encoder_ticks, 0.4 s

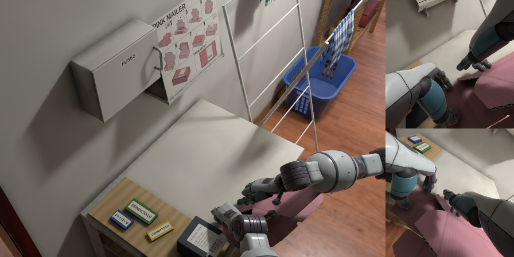R joints 35 20 -52 115 8 -100 63, 513 20 822, -20 3 -98, 97 -15 -21, 0, tips 83 118 98, 33 100 130, 6 105 137. L joints 29 46 -43 114 28 -57 39, 573 149 803, -2 -14 -99, -97 26 -2, 68, tips 20 -12 153, 30 -99 155, 6 -101 155. Torso joints 542. Base. Camera 249 826 2094, 41 -55 -73, -80 -60 0
2445,2280,1455,3355,2140,913,2765,0,83,118,98,33,100,130,6,105,137,2381,2566,1562,3348,2371,1404,2488,68,20,-12,153,30,-99,155,6,-101,155,542,0,0,2048

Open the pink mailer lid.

2443,2287,1443,3400,2111,892,2778,0,83,118,98,33,101,131,7,104,138,2361,2564,1566,3339,2343,1442,2494,65,22,-15,153,30,-100,155,6,-100,155,541,0,0,2048
